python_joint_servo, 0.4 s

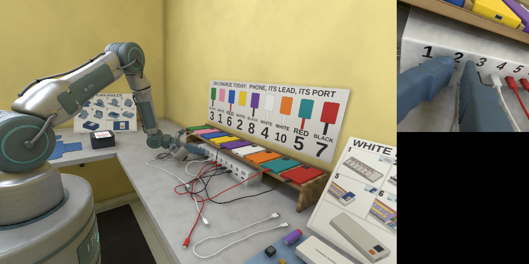R joints -52 54 107 -122 59 -25, 574 410 43, 94 2 -35, 7 -99 13, 12. Torso joints 143. Base. Camera 351 -493 426, 21 94 -28, 98 -21 4
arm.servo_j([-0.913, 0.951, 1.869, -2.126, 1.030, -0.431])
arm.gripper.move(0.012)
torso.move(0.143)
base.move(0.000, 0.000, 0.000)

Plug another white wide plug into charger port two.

arm.servo_j([-0.908, 0.959, 1.853, -2.128, 1.034, -0.438])
arm.gripper.move(0.023)
